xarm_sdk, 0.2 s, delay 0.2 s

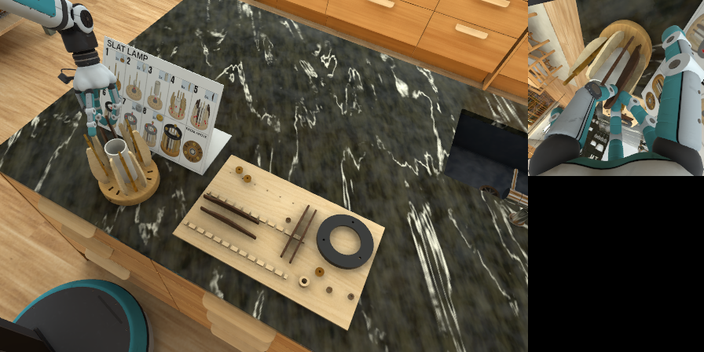R 553 76 207, -22 -44 -87, 88 -48 2, 5, tips 0 -10 146, 93 -31 143, 6 9 147, -7 9 146, -100 -32 140. Base. Camera 306 -644 954, 45 32 -83, 66 -75 7
arm.set_servo_cartesian([552.6, 76.5, 207.4, 178.7, 29.6, 60.7])
arm.set_gripper_position(28)
arm.move_thumb(0.0, -9.7, 146.2)
arm.move_index(93.5, -30.8, 142.9)
arm.move_middle(6.4, 8.5, 146.9)
arm.move_ring(-7.1, 8.9, 146.1)
arm.move_little(-100.4, -32.2, 139.7)
base.move(0.0, 0.0, 0.0)

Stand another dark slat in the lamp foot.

arm.set_servo_cartesian([552.6, 75.9, 201.1, 178.7, 29.6, 60.7])
arm.set_gripper_position(0)
arm.move_thumb(0.0, -4.7, 143.6)
arm.move_index(93.5, -30.9, 142.8)
arm.move_middle(3.0, 4.2, 144.1)
arm.move_ring(-4.3, 5.4, 143.6)
base.move(-0.1, 0.0, 0.0)
